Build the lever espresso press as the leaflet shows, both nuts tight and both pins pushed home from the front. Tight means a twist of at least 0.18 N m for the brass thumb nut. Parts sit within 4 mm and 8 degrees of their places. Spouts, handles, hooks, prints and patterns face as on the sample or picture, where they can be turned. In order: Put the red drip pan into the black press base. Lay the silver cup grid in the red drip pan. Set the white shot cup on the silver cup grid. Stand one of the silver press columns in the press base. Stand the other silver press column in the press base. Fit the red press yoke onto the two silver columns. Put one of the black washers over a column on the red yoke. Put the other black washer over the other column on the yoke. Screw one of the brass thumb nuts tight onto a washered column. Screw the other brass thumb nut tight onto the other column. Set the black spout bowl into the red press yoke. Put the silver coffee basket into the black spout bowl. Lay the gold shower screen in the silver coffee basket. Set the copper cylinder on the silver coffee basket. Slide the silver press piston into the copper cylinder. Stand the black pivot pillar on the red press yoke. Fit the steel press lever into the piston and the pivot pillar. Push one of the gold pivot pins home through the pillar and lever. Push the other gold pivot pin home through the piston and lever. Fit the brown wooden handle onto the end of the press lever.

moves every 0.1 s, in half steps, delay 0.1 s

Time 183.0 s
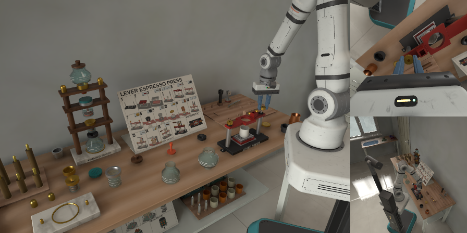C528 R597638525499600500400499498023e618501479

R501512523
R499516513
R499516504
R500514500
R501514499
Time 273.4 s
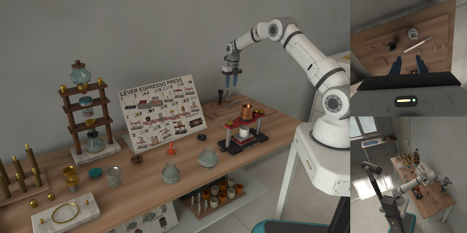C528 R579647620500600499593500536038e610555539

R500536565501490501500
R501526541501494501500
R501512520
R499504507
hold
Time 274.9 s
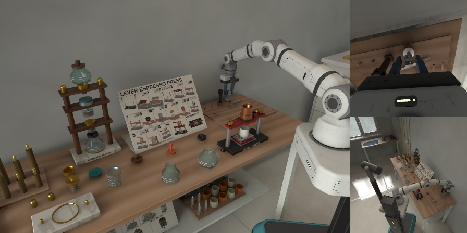C528 R579663629500600500591500542038e609575546

hold
R500500500500500500462
hold
hold
hold
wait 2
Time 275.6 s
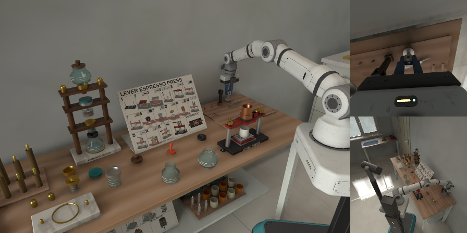C528 R579663629500600500591500542020e609575546

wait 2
R500480500
R501460496
R510444471500498500500
R520442440
R526442415499498501500
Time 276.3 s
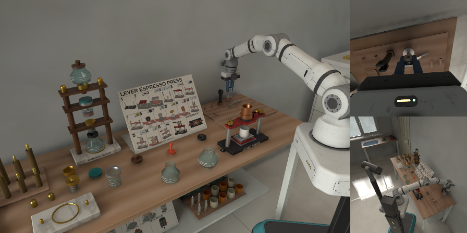C528 R581654624500600501591500542020e611561542

R528446404499498501500
R528450401497496500500
R525450401
R523452400499498499500
R521452400500498500500
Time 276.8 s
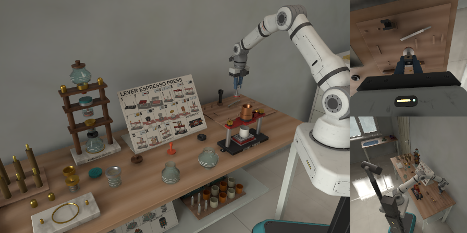C528 R587642602499600500590500544020e615537529

R516452399
R511452399499496499500
R506452398
R502452399497496500500
R498450398
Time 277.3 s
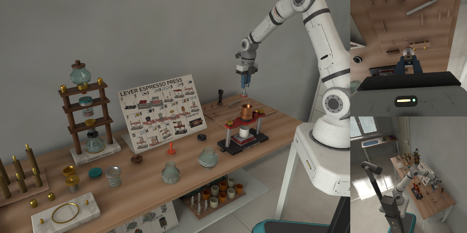C528 R589629573500600500588500547020e620514505

R492450398
R485452400500498500500
R482452400500496500500
R478452402
R475452402497498500500
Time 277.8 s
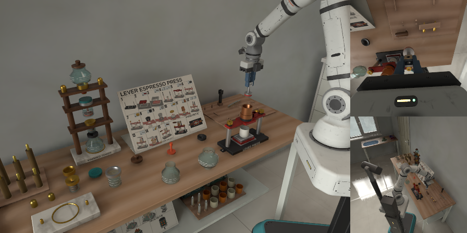C528 R586618550499600501587500549020e624504487

R471458401497498500500
R468468401497496500500
R466484404
R467500411500498500500
R474508433500498500500
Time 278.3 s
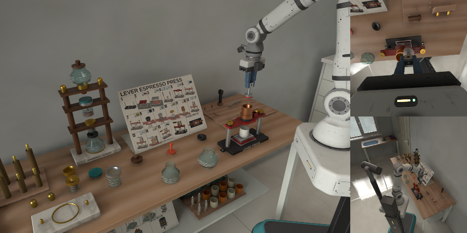C528 R578610524500600500586500551020e630499469

R482508454
R490504478
hold
hold
hold
hold
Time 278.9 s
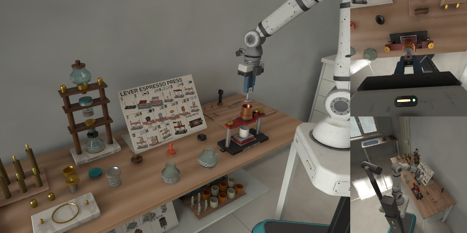C528 R575611516499600500586501551020e631498465

R501510496
R504520493
R504522493
R503520497
R500520500
R500522500
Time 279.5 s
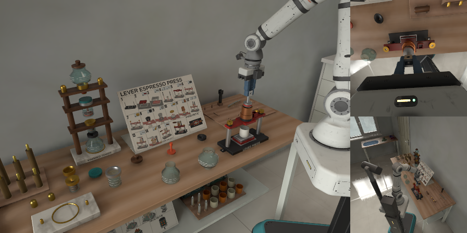C528 R575616515499600500586501551020e630498467

R500526500
R500534500
R500538500
R500538500
R500536500
